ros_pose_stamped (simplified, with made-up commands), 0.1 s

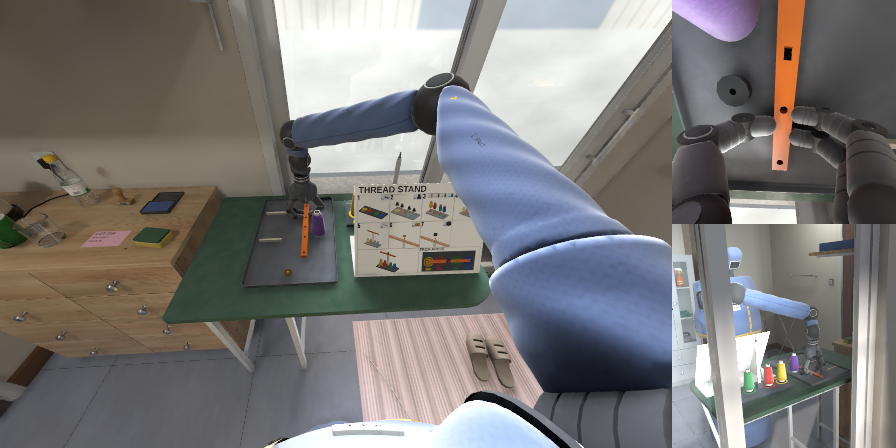R 886 -34 5, 0 1 -100, 13 99 1, 15, tips 0 -21 157, 15 17 159, -15 17 159. Base. Camera 139 -20 637, 72 -14 -68, -19 -98 0
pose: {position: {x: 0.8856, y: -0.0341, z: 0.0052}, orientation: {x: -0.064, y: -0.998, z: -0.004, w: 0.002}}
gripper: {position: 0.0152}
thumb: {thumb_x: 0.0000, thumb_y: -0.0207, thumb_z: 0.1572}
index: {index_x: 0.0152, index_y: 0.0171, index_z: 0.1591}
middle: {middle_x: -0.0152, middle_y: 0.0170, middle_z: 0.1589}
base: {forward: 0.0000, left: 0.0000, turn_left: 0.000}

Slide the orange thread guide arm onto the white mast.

pose: {position: {x: 0.8856, y: -0.0343, z: 0.0242}, orientation: {x: -0.063, y: -0.998, z: -0.004, w: 0.002}}
gripper: {position: 0.0005}
thumb: {thumb_x: 0.0000, thumb_y: 0.0032, thumb_z: 0.1417}
index: {index_x: 0.0152, index_y: -0.0041, index_z: 0.1474}
middle: {middle_x: -0.0152, middle_y: -0.0042, middle_z: 0.1475}
